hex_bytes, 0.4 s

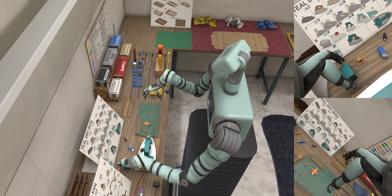R 17 1214 1117, 0 100 0, -99 0 11, 81, tips 13 -10 103, 20 89 104, 5 90 105. L -145 1446 763, 2 97 24, 99 0 -11, 66, tips 12 0 105, 20 -78 105, 5 -78 105. Base. Camera 1487, -1 74 67, 100 1 0

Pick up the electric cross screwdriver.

8008008008008008000008008008008008008008008008008EC80145D8008008002E9800800800800800800800800800800800800
